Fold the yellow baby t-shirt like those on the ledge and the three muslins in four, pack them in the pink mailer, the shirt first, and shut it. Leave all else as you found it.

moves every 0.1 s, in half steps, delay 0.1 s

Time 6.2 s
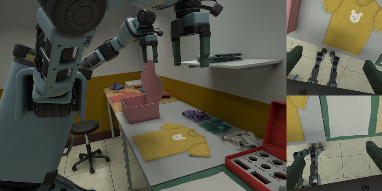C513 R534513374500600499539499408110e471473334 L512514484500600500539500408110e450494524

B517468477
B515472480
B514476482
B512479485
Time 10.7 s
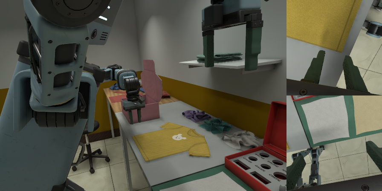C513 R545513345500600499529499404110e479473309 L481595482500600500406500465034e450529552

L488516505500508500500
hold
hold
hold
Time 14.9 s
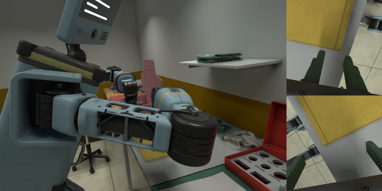C513 R503596423483598514599516506110e522543338 L479599483500600500404500471034e448531553

R479510509490478485500e514468547
R484508504491482487500e510472540
R487508503493484490500e509472536
R491506502494486490500e507474529
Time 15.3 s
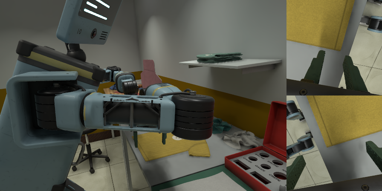C513 R498598425493600505598506521110e525536349 L479599483500600500404500471034e447531553

R494504500494490492500e504482524
R496502499495494495500
hold
R500502500501498498500
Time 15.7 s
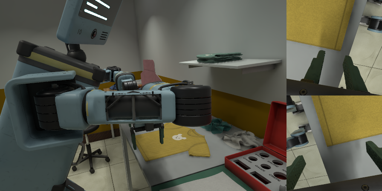C513 R497599425499600500596501528110e526532354 L479599484500600500404500471034e447531553

R500500500
R498500499500500500500
R500500500
R500500500500500500489
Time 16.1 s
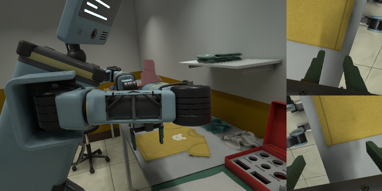C513 R497599425500600500596500529110e526532354 L479599483500600500404500471034e448531553

R502508501 L502508501
R502516501500500500478 L502516501
R502522501 L502522501
R504526501500500500479 L504526501
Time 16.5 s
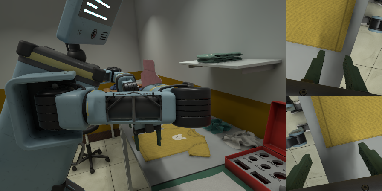C513 R497601425500600500596500529083e526534354 L479601484500600500404500471034e448532553

R504532501 L504532501
R504534501500500500478 L504534499
R504532501e499512504 L504532501
R504530501500500500486 L504530501500500500503e505508495
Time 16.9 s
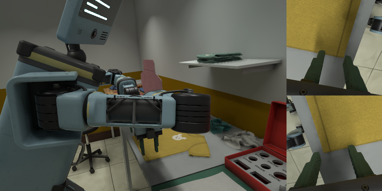C513 R498608425500600500596500529047e526538354 L480608484500600500404500471034e448536553

R502526501 L502526501
R502520501 L502520501
R502510501 L502512501
R500504500
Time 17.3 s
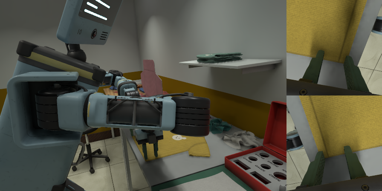C513 R498613425500600500596500529036e526540355 L481613484500600500404500471037e449538552

hold
hold
R500502500 L500502500
R500506500 L500504500
R500508500 L500508500
